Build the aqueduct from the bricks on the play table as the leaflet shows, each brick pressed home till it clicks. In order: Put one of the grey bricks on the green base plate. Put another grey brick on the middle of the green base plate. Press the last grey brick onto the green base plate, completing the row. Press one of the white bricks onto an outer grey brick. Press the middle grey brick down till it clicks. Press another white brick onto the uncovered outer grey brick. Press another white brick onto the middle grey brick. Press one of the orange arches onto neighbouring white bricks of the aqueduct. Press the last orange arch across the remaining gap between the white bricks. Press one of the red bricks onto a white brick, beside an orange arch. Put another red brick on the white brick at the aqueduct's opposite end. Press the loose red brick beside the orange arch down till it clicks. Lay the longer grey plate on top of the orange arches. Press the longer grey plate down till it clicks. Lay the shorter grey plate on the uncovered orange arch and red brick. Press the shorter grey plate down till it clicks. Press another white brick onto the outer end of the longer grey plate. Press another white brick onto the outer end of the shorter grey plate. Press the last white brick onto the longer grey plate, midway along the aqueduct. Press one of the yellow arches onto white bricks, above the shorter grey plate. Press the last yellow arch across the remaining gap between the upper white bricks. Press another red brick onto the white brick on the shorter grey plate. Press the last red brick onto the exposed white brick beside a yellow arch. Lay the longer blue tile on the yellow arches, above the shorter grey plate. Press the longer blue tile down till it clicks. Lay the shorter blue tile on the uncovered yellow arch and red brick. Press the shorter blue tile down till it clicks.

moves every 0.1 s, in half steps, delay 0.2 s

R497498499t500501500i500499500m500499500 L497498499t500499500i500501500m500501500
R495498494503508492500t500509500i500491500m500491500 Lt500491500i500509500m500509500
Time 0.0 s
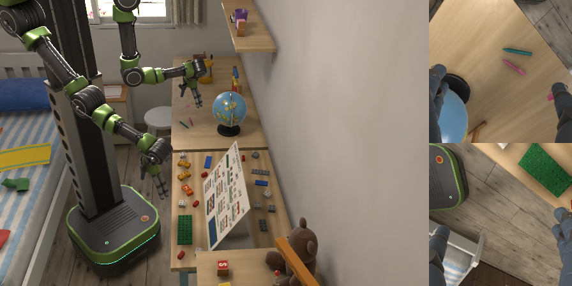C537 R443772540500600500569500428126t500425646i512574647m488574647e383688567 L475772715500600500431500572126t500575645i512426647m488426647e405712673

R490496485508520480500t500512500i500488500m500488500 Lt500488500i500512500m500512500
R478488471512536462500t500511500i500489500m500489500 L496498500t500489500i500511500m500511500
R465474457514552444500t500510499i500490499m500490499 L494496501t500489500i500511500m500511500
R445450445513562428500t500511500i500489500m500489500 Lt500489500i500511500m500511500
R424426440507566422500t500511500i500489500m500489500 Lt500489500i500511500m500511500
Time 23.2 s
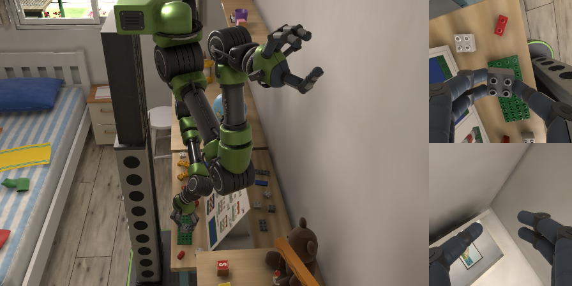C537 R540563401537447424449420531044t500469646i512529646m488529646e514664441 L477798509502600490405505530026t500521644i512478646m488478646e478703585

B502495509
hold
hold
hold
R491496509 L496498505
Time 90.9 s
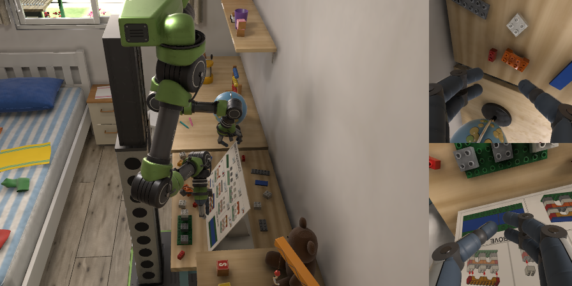C537 R496791519512599498509501600007t500488646i512512647m488511647e453704468 L530784632531592526407535487044t500531646i512471646m488470646e445717624

R553444464492516483500 L509536489487414505500
R545444463493516486500 L510532487487406505500
R536442463493516486500 L511528485485402504500
R530440461493518486500 L511524485484402502500
R528438458493518486500 L511522485485400500500
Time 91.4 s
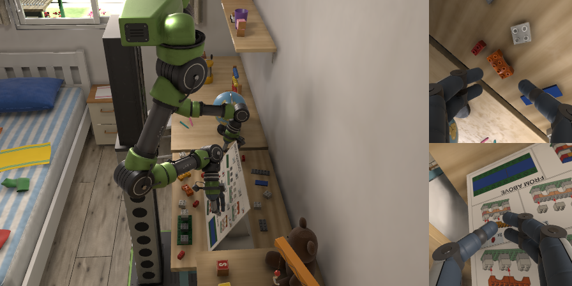C537 R511778512524597490523504597006t500488646i512511647m488511647e439704479 L531793630511595530425528440044t500531646i512471646m488470646e454719622

R525434452493520486500 L511520485485398495500
R526426446491522485500 L512520483485394494500
R528418438489524484500 L512518483484392491500
R531406430488526484500 L512518483486392487500
R535398421486528483500 L511518485487392485500
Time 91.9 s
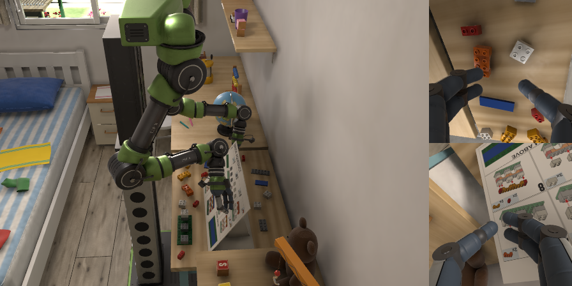C537 R518764502531593482537505593006t500488646i512511647m488511647e432704488 L533798627491598519490518402044t500531646i512471646m488470646e457719621

R540390415484530482500 L509518484490392483500
R544388410483532484500 L509518484491396481500
R548390412483532484500 L507522484495406482500
R545402419484528486500 L506526487497422483500
R539420432487522490500 L505534489499442488500
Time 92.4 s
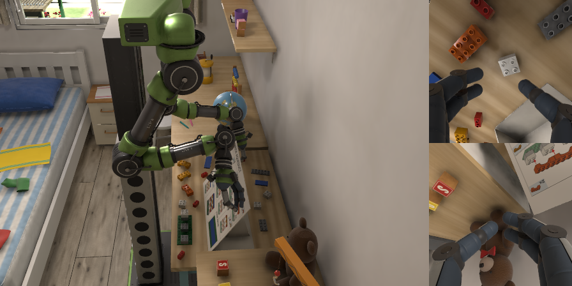C537 R526743485537587467555508583006t500488646i512511647m488511647e431707506 L536802623492600503563507422044t500531646i512471646m488470646e449718619

R532436447489516491500 L505532493500462491500
R528448458490514493500 L502522496
R524452460492512494500
R523454462492510494500
R524452460492510494500
